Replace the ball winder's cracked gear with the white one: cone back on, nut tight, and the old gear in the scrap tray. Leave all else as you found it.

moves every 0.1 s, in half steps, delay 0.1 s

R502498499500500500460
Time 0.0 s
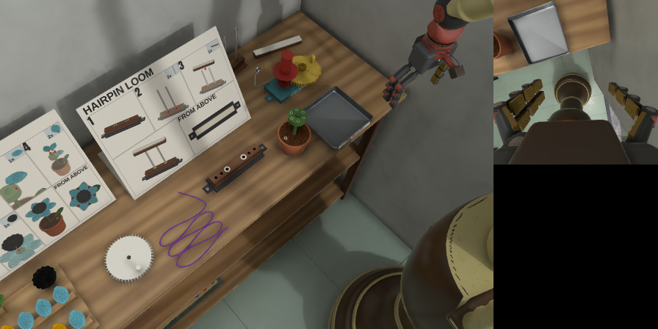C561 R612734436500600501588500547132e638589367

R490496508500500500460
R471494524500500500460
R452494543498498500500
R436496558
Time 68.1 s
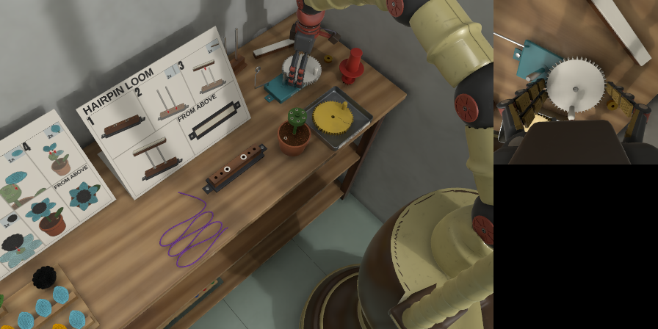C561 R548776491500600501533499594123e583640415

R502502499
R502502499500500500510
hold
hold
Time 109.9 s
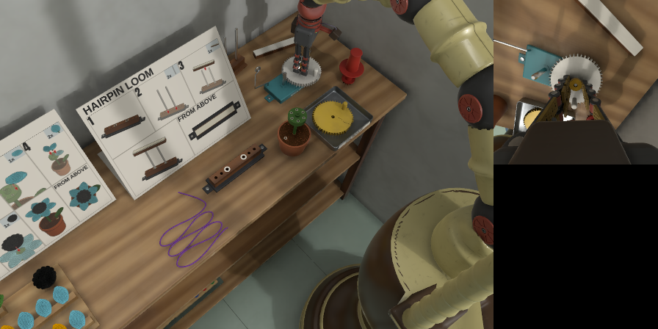C561 R549770491500600500548500588024e584637414

R500496502501538502500
R500496502502540500500
R500496502502542500500
R500496502502542500500
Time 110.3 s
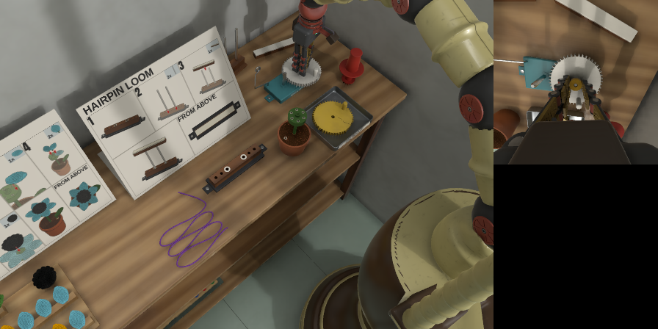C561 R549770491500600500567500574025e584637414

R502496500500538502511
R502496499500524502500
hold
hold
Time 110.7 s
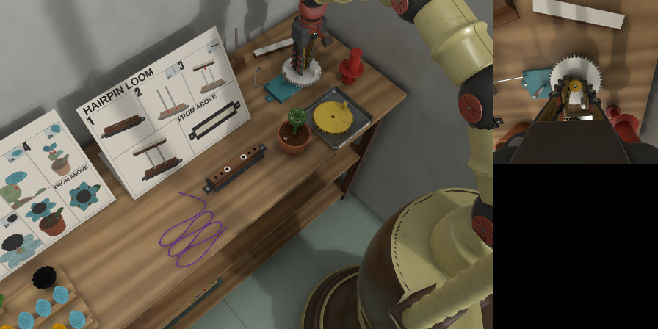C561 R549770491499600500581500559024e584637414

hold
hold
hold
hold
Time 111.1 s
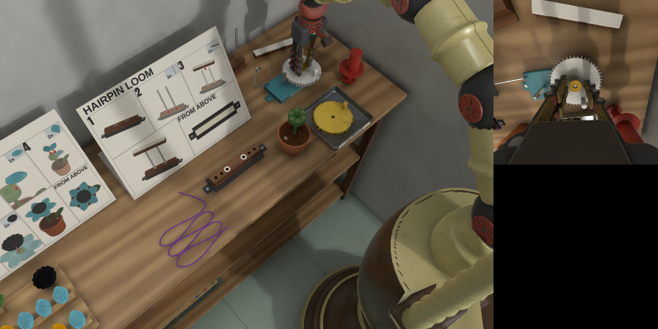C561 R549770491499600500582500558036e584637414

hold
hold
R500470498
R503442497500500500524
R513418497
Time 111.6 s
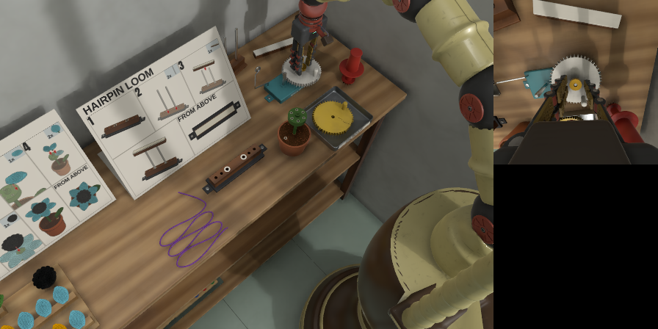C561 R549766491499600500582500558036e585636413

R531416493500502500500
R551420494500504500500
R573430490498506500500
R590444488498506500500
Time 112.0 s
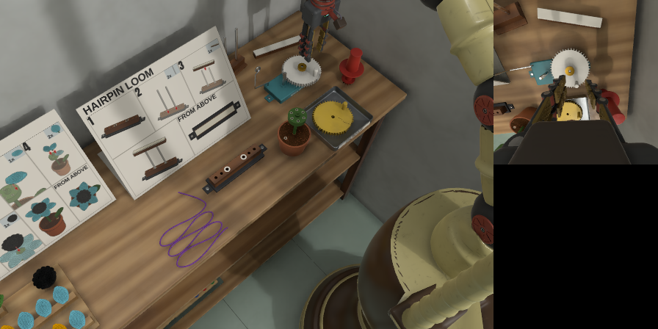C561 R559748490499600501583500556051e592621406

R596454487500506500500
R597466486500506500500
R592472487499506498500
R575480490499504498500
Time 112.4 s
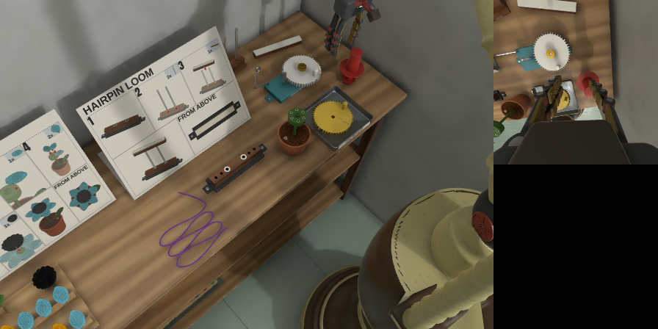C561 R576741487499600501585501552060e601614402

R551486493
R526494494
hold
hold
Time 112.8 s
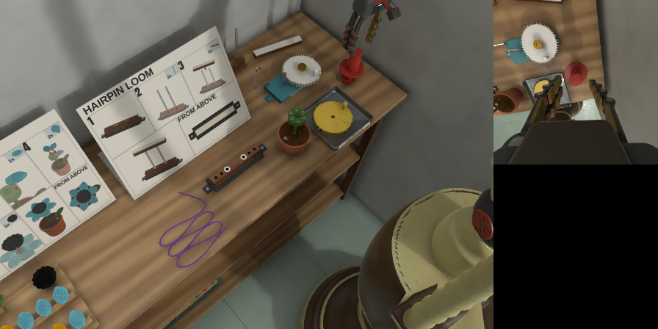C561 R586739486499600500586500551060e607611401

R499496498500502500500
hold
R500498498
R502514499
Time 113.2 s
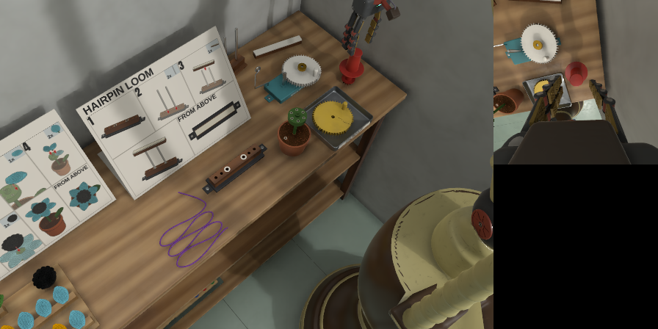C561 R586739486499600500586500551060e606611401

R504532501
R502544500
R500546500500500498500
R501538496
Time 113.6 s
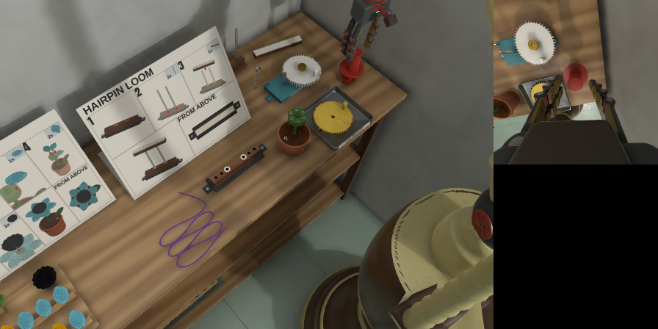C561 R586749487500600500586500551060e606615404

R500526498
R500510498
R501502496
hold
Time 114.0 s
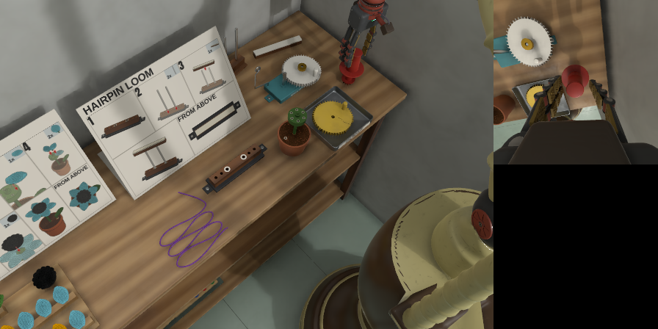C561 R586753487500600500586500551060e605617406

R500496498500500500464
hold
hold
hold
hold
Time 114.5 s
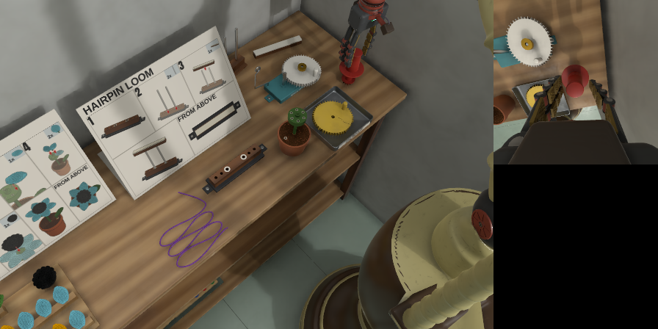C561 R586753487500600500586500551059e605617406

hold
hold
hold
hold
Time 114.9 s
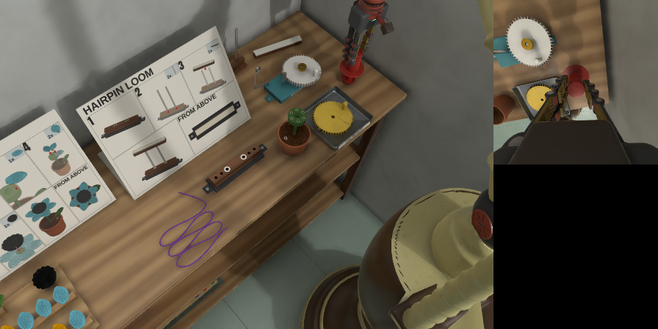C561 R586752487500600500586500551034e605617406

hold
hold
hold
hold
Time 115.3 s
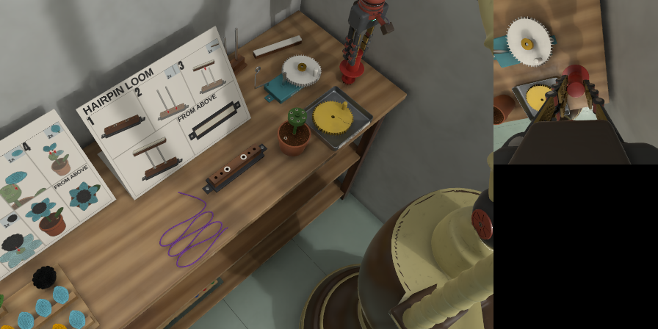C561 R586752487500600500586500551033e605617406

hold
R499472498
R499448498
R500438498
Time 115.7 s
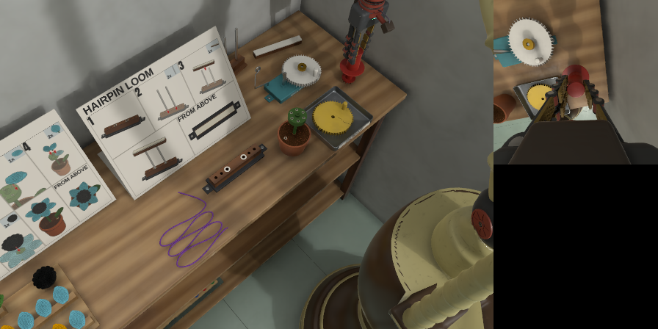C561 R586749487500600500586500551033e605616405

R501450496
R500470498
hold
R500498498
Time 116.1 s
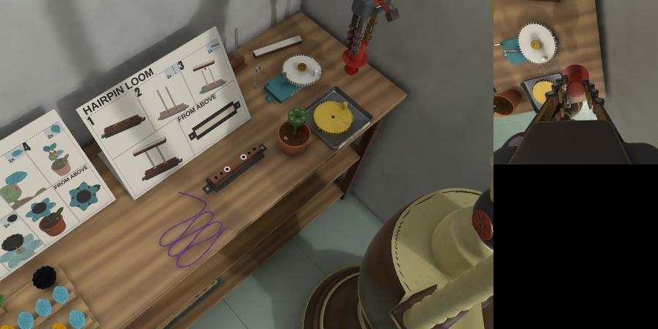C561 R586741487500600500586500551033e606612402

hold
hold
hold
hold
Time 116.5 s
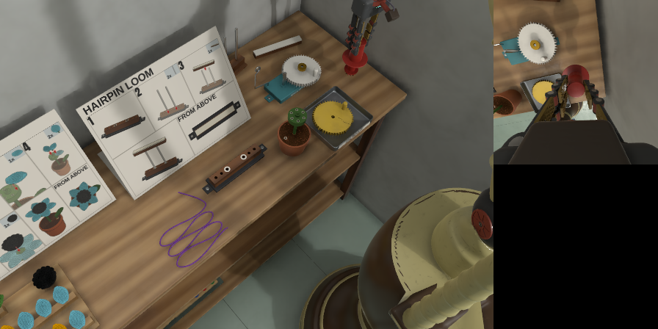C561 R586741487500600500586500551033e606612402

R499496498
hold
hold
hold
R479486493
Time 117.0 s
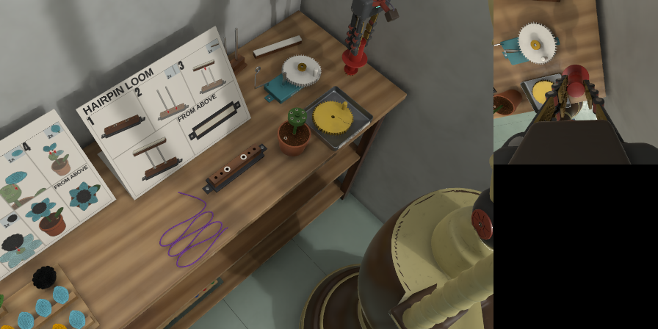C561 R586741487500600500586500551033e606612402

R455476489500502502500
R433466487500504500500
R421464486500506500500
R413462486500506500500
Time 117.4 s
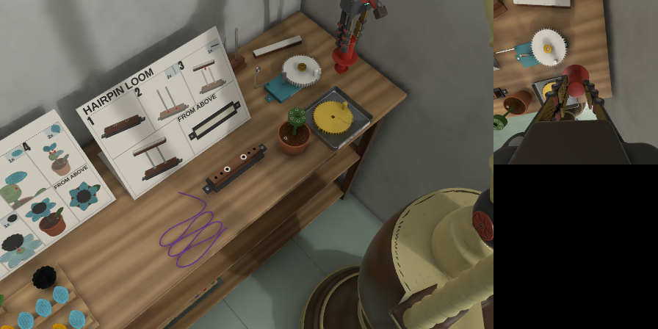C561 R575737485500600500587500549033e603610400

R411464483500506500500
R409466483500506502500
R409468483500506502500
R411472485500508502500
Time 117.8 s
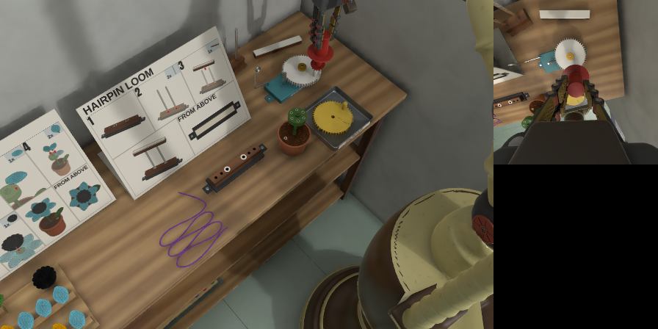C561 R556730482500600500589500545033e594610397

R413480484500508500500
R423492486
R437504488501504502500
R465518491
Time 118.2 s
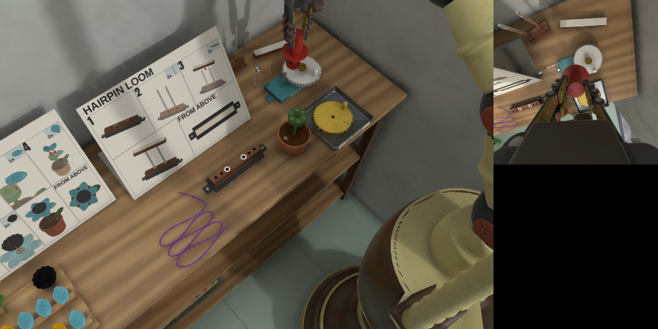C561 R537727479501600500591499541033e585612396

R486522497
R500514500
hold
hold
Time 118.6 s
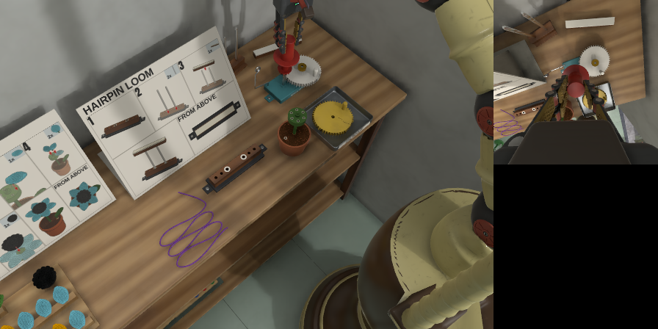C561 R534732479500600500592500540033e583614397

hold
hold
hold
R504498501
R506498501
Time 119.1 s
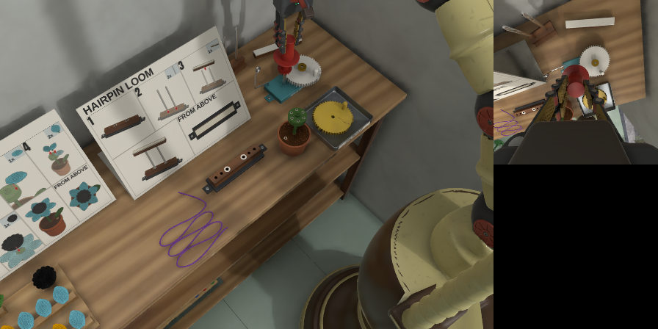C561 R534732479500600500592500540033e582614397

hold
hold
hold
R502498499
R502502499
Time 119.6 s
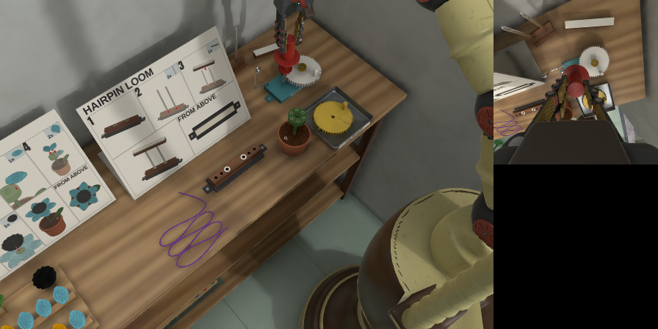C561 R534732479500600500592500540033e583614397

R503506497
R505508497
R504508499
R502506499500500500500
